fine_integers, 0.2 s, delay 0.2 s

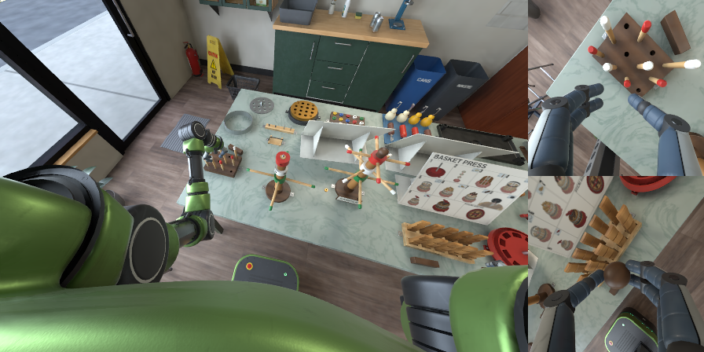R 270 -756 214, 51 -19 -84, -75 -57 -33, 28, tips 0 -23 145, 12 22 146, -12 22 146. L 569 358 177, 8 20 -98, 54 -83 -12, 34, tips 0 26 145, 12 -25 146, -12 -25 146. Base. Camera 99 11 898, 49 10 -87, 20 -98 0
26958,-75624,21375,-25676,14182,-8576,2810,0,-2324,14480,1152,2155,14590,-1151,2237,14632,56931,35847,17657,-28451,-8337,-2035,3380,0,2573,14507,1151,-2515,14645,-1152,-2519,14638,0,0,0

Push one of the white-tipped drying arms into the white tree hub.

26890,-75605,21418,-25661,14184,-8586,1261,0,-357,13778,1151,630,14064,-1151,569,14074,59449,40070,14942,-29503,-10827,42,3436,0,2580,14504,1151,-2596,14635,-1152,-2563,14639,-14,-4,0
